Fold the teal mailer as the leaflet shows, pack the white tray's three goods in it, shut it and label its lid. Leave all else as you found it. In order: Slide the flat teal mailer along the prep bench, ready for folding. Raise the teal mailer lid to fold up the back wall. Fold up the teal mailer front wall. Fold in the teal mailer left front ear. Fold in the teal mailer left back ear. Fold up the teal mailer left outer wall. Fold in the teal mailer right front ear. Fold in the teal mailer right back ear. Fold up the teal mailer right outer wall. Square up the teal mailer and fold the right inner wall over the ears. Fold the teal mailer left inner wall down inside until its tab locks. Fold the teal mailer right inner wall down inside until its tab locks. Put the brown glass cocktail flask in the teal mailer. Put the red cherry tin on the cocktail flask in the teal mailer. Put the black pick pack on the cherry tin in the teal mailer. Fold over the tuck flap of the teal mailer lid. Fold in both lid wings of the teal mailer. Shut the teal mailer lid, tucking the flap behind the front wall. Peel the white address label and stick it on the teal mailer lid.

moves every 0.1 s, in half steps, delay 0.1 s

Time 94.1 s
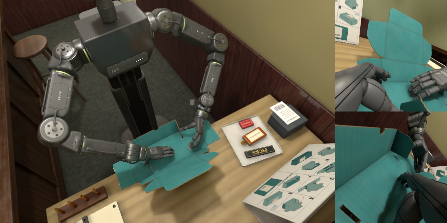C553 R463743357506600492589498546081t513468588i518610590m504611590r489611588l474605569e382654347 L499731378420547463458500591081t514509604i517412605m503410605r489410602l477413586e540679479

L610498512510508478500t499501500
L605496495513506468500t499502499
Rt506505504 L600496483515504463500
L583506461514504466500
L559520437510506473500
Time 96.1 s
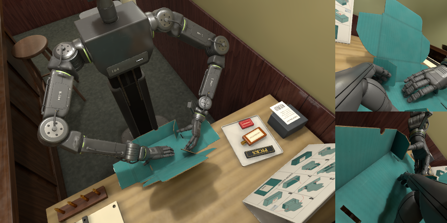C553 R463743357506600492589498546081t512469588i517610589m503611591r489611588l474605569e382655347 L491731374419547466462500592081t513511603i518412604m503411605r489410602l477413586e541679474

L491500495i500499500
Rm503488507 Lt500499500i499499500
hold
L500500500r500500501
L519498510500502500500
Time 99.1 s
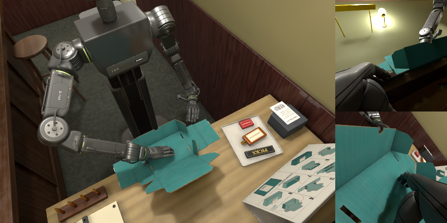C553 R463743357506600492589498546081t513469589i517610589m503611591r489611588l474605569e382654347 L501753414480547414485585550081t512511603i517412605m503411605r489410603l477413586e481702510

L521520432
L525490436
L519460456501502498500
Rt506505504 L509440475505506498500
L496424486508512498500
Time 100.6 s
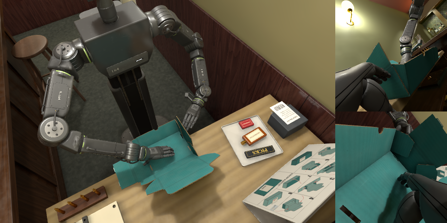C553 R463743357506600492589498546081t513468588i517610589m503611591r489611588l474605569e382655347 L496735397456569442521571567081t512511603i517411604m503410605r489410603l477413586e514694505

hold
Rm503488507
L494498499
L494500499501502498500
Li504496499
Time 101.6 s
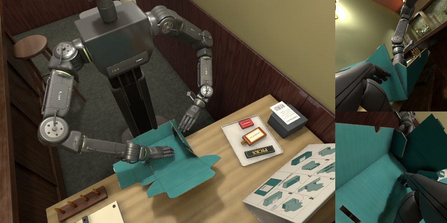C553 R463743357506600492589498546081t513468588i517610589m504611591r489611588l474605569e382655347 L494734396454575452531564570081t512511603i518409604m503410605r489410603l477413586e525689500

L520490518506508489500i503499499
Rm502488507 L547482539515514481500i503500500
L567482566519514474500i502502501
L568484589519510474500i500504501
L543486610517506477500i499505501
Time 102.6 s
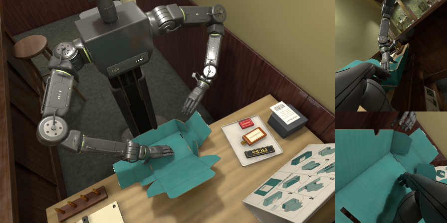C553 R462741357505600493589499546081t517473592i517610589m505603596r489611588l474605569e382653346 L501725418469591472554541574081t512511603i518412605m503410605r489410603l477413586e540659509

R467402469523520499500t496497497m499506497 L425404453516524470500i500499500e517524448
R458398468530526498500t495495496m498510494 L418422437517524468500e494602426
R452406472533530497500m498510494 L412446418517524468500
R447424476535534498500 L408474400516526470500
R446444482533536497500 L407496386514528474500
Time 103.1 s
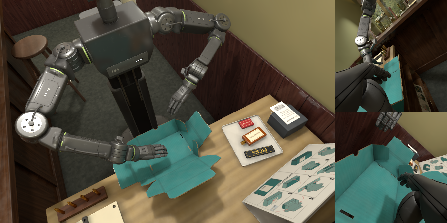C553 R455723352506599508595492531081t513470590i517610589m504609592r489611588l474605569e369646346 L485710408484598487573520566081t512511603i518411604m503410605r489410603l477413586e544664496

R443462487532538499500 L415516379512530477500e445604300
R442472494532538499500 L435532376507528479500e447562317
R443476496530540498500 L470548379502526480500
R444480499530540498500 L505562382496522482500
R444480502530540498500 L527574387494518485500
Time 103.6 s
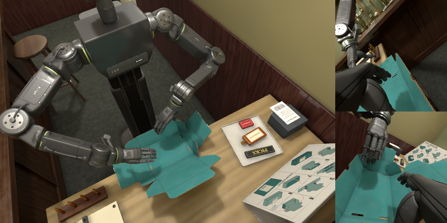C553 R445716350512595527599487503081t513469589i517610589m504610591r489611588l474605569e354644351 L474715384498600496585504552081t512511603i518411604m503410605r489410603l477413586e535686460

R444482502530540498500 L537586397492514489500
R445482500530540498500 L535604419
R447486501530540498500 L528608445496504495500
R447490505531540497500 L518582471
R450494509530540496500 L512548491496500498500
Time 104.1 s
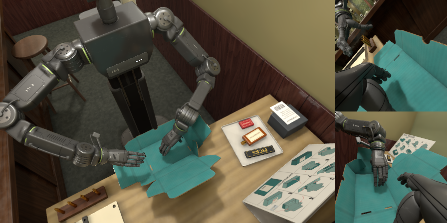C553 R434712350522588542596488474081t513469589i517610589m504610591r489611588l474605569e341643358 L479733366503600493590500545081t512511603i518411604m503410605r489410603l477413586e527689446

R453498511531538494500
R457504513530538491500
R461510518531538489500
R464514519529538488500
R465520522528538486500
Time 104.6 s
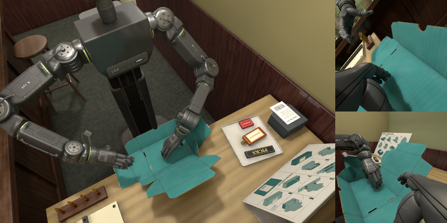C553 R426713352539577551585491448081t513469589i517610589m504610591r489611588l474605569e331644367 L480737365504600492589500545081t512511603i518411604m503410605r489410603l477413586e526690446

R469522524526538485500
R476522523523532487500
R480520521519526490500
R483518518516522491500
R483518518516522491500
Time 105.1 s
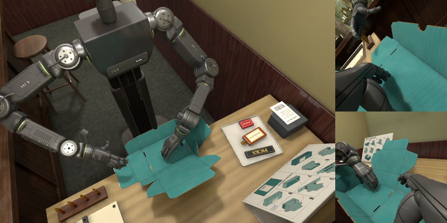C553 R421716356557564552571495429081t513469589i517610589m504610591r489611588l474605569e325648374 L480737365504600492589500545081t512511603i518411604m503410605r489410603l477413586e526690446

R482520520516524491500
R478520520519528490500
R480518516515524492500
hold
hold
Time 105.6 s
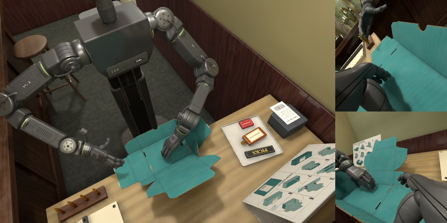C553 R418719359568554549559499419081t513469589i517610589m504610591r489611588l474605569e321655384 L480737365504600492589500545081t512511603i518411604m503410605r489410603l477413586e526690446

hold
hold
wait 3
R500498504
L503498504
R503496504
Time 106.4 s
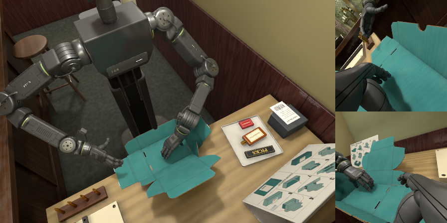C553 R418720359569554548557500418081t513469589i517610589m504610591r489611588l474605569e320657386 L480737365504600492589500545081t512511603i518411604m503410605r489410603l477413586e526690446

hold
hold
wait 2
Lt500501500i500497499
Lt500507497i500491495m500495497r500498498
Lt499513493i500486492m500490494r500491495l499495497
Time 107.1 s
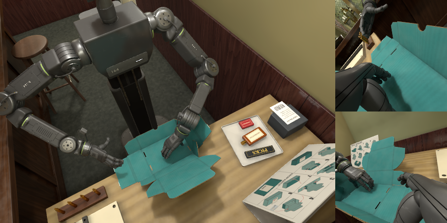C553 R418720359569554548557500418081t513469589i517610589m504610591r489611588l474605569e320657386 L480737365504600492589500545081t512511603i518411604m503410605r489410603l477413586e526690446

Lt500517489i500483488m500483489r500487492l498489492
Lt499514489i500485489m500484488r500482487l498487489
Ll498487488
Li500495495m500494495l499492492
Lr500497497
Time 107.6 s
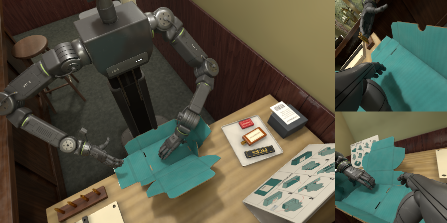C553 R418720359569554548557500418081t513469589i517610589m504610591r489611588l474605569e320657386 L480737365504600492589500545081t512530591i518392592m503392593r489392590l475401577e526690446

Lt501501499l500497496
Rt500501501i500498502 Ll500498497
Rt500505505i500493507m500496503r500498502
Rt502511510i500487511m500489509r500493506l500497504
Rt501517512i500480513m500486511r500487510l501492509
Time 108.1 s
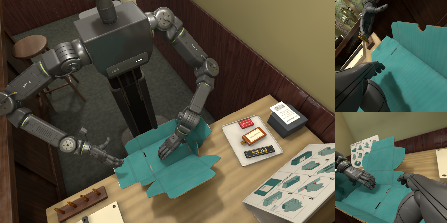C553 R418720359569554548557500418081t513470590i517608591m504610592r489611588l474605569e320657386 L480737365504600492589500545081t512531589i518390590m503389591r489389588l474395570e526690446

Rt502516509i500485508m500484510r500485511l501489512
Rt499511505i500490505m500488507l502487512
Rr500491505l501491507
Rr500494503
Rl501497502
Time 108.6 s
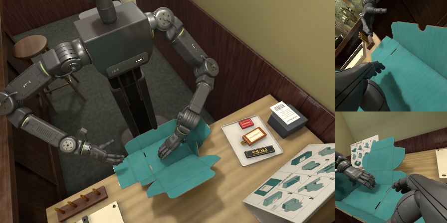C553 R418720359569554548557500418081t513489603i517590604m504591605r489594601l476591583e320657386 L480737365504600492589500545081t512531589i518390590m503389591r489389588l474395569e526690446

Rl501497502 L501512503
R498500504 L501532503
R504520505502504496500l500499501e504536518 L501544503500502500500
R513550505504508493500e512576536 L501544503
R527572510506512489500e524608552 L499532502
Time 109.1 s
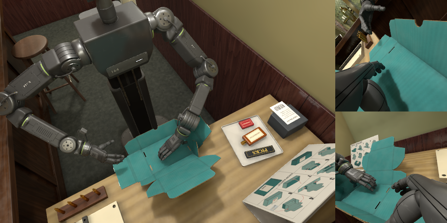C553 R418720360570553548557500418081t513490603i517589604m504590606r489590602l477587586e320657387 L481740365504600492590500545081t512531589i518390590m503389591r489389588l474395569e525691447

R537582515506516489500e534618559
R555566525504518493500e537604554
R571540529504520497500e536582538 L501512503m501502501
R575512509501516498500 Lt500499500m501502502
R566490474
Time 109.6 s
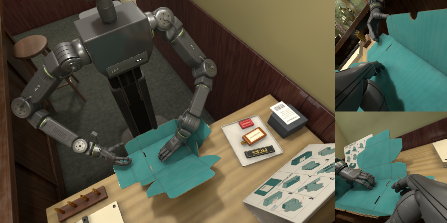C553 R426733362577547543549500413081t513490603i517589604m504590606r489590602l476588586e325677397 L480743365503600491590501544081t512532589i517389589m502388589r489389588l474395569e524692447

R562476449 Lm501503503
R561472438 Lt501499500m502503503
R571478445 Li501502501
R579492459 Lt502499501m502504504
R584500488
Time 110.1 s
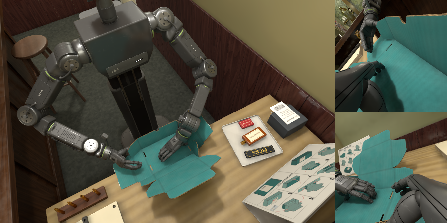C553 R439730355579547539545499411081t512488603i517589604m504590606r489590602l476588586e333680386 L481743365503600491590501544081t512531588i517389589m503388589r489389588l474395569e524692447

R584504518t501503501 Lt503499501
R543502517499498502500t501504502 Lt501499501m501505504
R488500493499494502500t502505502
R437500461498492504500 Lt501499502
R412500439496492507500 Lm501506504
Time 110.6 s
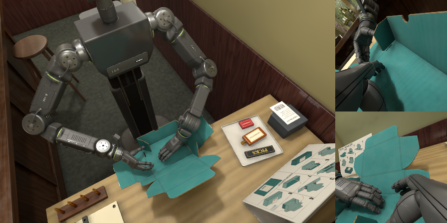C553 R451730354579547540546499411081t512489603i517589604m504590606r489590602l476588586e341681377 L481743365503600491590502544081t513531588i518390589m504388590r489389588l474395569e524692447

R419500427492496514500
R438498421489502524500t500499500 Li500501501
R459498424486508531500 Lm502506504
R470496425482512533500
R485502423484514530500t500499500 Li500501501m501507504
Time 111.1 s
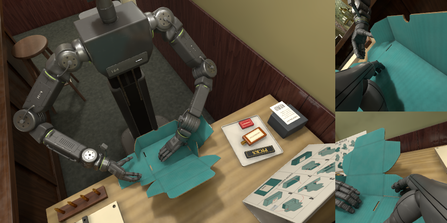C553 R437731341572557540548500412081t513491604i517589604m504590606r489590602l476588586e336673375 L480743365503600491590501544081t512532589i518390589m503388590r489389588l474395569e524692447

R508514418487514525500
R539520432491506516500 Lm501507505
R569518469498492504500 Li500501501m501507505
R570510513504478493500e541562504
R538500543509468484500e500584546 Lm501508505
